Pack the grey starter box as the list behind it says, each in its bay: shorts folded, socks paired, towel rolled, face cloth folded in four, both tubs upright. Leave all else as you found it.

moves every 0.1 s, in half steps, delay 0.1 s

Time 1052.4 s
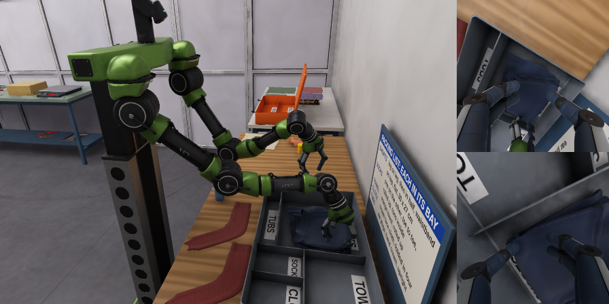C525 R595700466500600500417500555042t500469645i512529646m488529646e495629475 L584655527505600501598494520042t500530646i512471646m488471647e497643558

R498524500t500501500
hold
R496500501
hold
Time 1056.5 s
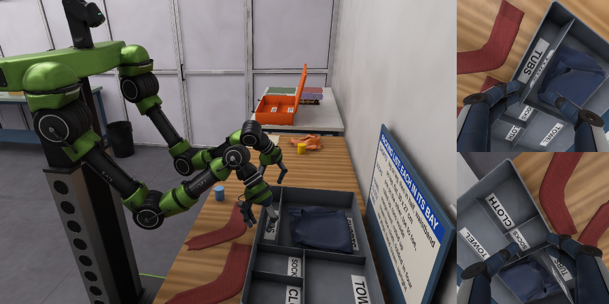C525 R513654436504600497422505563042t500469645i512529646m488529646e423645450 L531654501506600501598494519042t500530646i512471646m488471647e445643532

R500500502 B459468499
B466473499
B473478499
B481485499
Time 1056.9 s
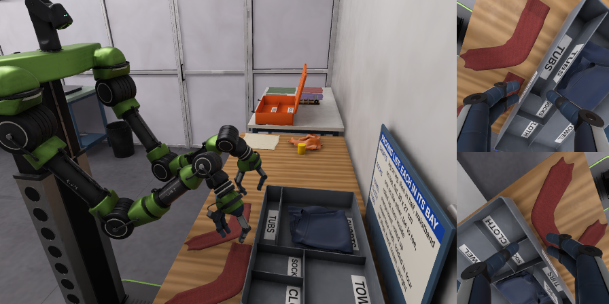C525 R494654427504600497422505563042t500469645i512529646m488529646e405645441 L513654491506600501598494519042t500530646i512471646m488471647e427643524

B490492500
hold
hold
hold
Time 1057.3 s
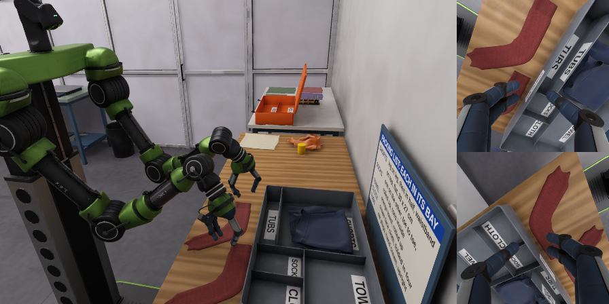C525 R492654426504600497422505563042t500469645i512529646m488529646e402645440 L511655490505600501598495519042t500530646i512471646m488471647e425643522

hold
hold
hold
hold
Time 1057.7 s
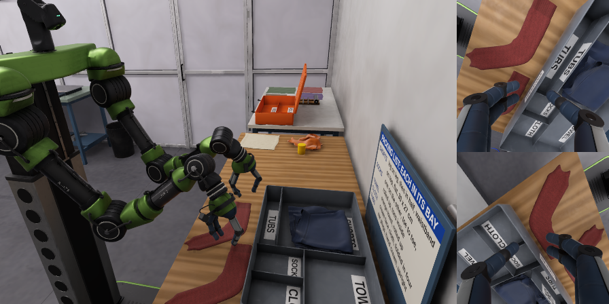C525 R492654426504600497422505563042t500469645i512529646m488529646e402645440 L510654490506600501598494519042t500530646i512471646m488471647e424643522

hold
hold
hold
hold
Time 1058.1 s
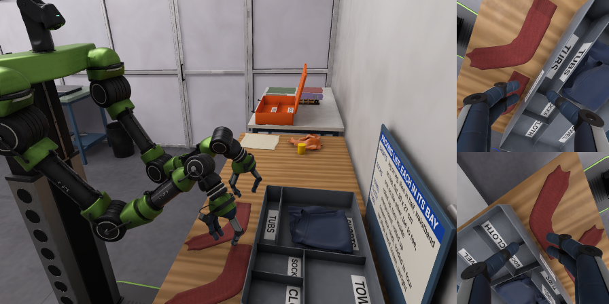C525 R492654426504600497422505563042t500469645i512529646m488529646e402645440 L511655491505600501598495519042t500530646i512471646m488471647e424643522

hold
R492504499500502500500t500505500i500495500m500496500 L495504497498494502500t500495500i500505500m500505500
R485510496500504500500 L493510493497490505500
R475518494502508502500m500496500 L490518487495482507500t500495500m500505500
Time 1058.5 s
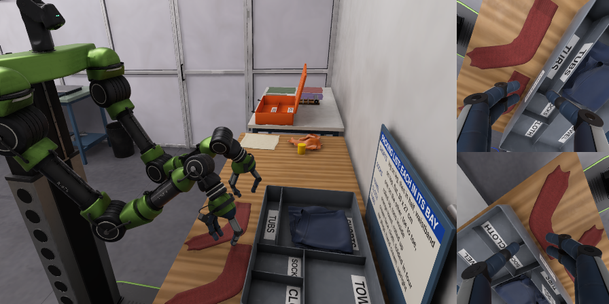C525 R491655425504600497423505564036t500473645i512526646m488526646e401645440 L510655490504600500598496522036t500527646i512474646m488474647e425643522

R467524493502512502500i500499500m500499500 L487524484493476509500i500501500m500502500
R458530490502514502500t500508498i500494499m500494499 L485528480494468511500t500492498i500505499m500506499
R452532489502514502500t500502500i500499500m500499500 L482530478494464511500t500498500i500501500m500502500
R450534490502516502500t500507498i500494499m500494499 L482532478494462511500t500501500i500501500m500501500
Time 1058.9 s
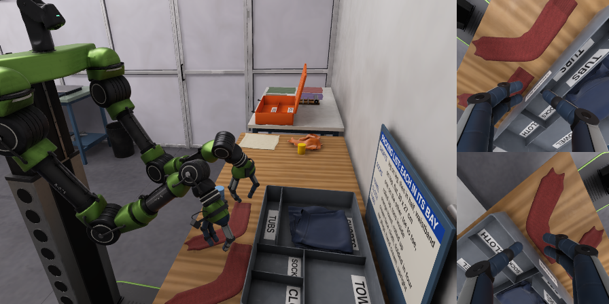C525 R484660424503600498428504570027t500478644i512522646m488522646e395649439 L508660487498600496592503539026t500521645i512477646m488479646e425642520

R448534490502516502500t500498501i500501501m500501501 L482532478495462509500t500503501m500498501
R448532490502516502500 L485530480497460509500
R448532490500516502500m500502501 L485530482497460507500m500499500
R448530490500516502500 L487528484499460506500
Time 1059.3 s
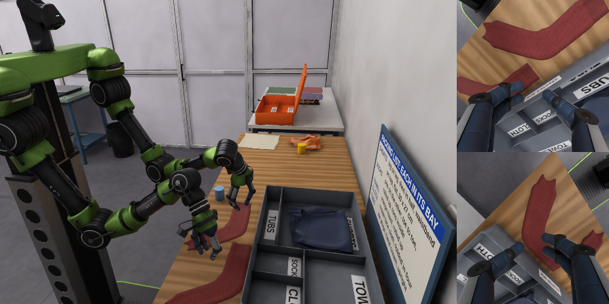C525 R475666422502600499435502576028t500477645i512522647m488523647e387652439 L505666483494600493580509560030t500524646i512477646m488477647e426641518

R446530492500518502500 L488530486501460504500
R446528490502518502500 L488528488502460502500
R444528491502518502500 L488526490502460502500
R444526491500516502500 L490524489504460499500
